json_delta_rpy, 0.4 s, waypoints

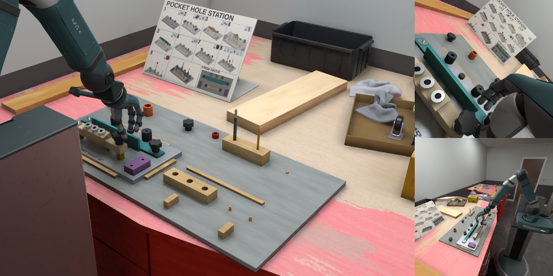R 166 -491 111, 0 -1 -100, 18 -98 1, 34, tips 8 26 123, 24 75 125, 6 75 125. Base. Camera -736 308 779, 53 -68 -50, -78 -62 1

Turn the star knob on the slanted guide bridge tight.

{"arm": {"position": {"x": 27.9, "y": 7.0, "z": -1.6}, "rotation": {"roll": 0.3, "pitch": 0.3, "yaw": 3.3}, "grip": 0.50, "thumb": {"thumb_x": 8.8, "thumb_y": -13.6, "thumb_z": 1.4}, "index": {"index_x": 0.0, "index_y": 0.8, "index_z": 0.0}, "middle": {"middle_x": 0.0, "middle_y": -0.2, "middle_z": 0.0}}, "base": {"forward": 0.1, "left": 0.0, "turn_left": 0.0}}
